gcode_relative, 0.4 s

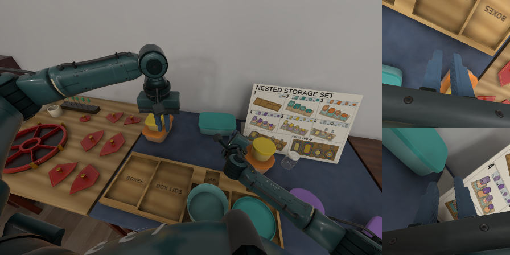R 600 -38 119, 96 2 -29, 27 -38 88, 22. L 440 199 253, 0 0 -100, -22 98 0, 13. Base. Head 15 43. Camera 109 21 594, 71 19 -68, 25 -97 0

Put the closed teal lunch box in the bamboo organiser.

T1 G91 G1 X39.3 Y56.8 Z-41.2 A-18.7 B-0.6 C10.8 S22.2
